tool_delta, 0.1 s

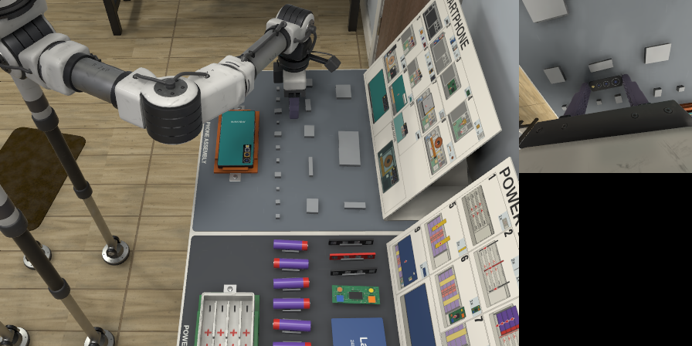R 44 924 921, 0 100 0, 0 0 -100, 59. Base. Camera 936, -3 79 61, 100 4 0

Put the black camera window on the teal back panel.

R500500501500500500494 B500500500
